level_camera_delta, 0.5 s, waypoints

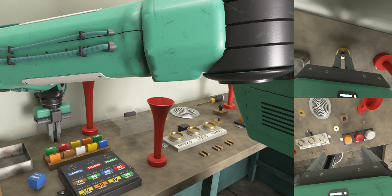R 409 118 975, 0 100 0, 83 0 56, 110. L -309 399 749, 0 100 0, 78 0 63, 11. Base. Camera 412, 1 30 95, 100 -4 0

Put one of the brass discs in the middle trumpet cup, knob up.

R499500500 L505471492500500500489 B500500500
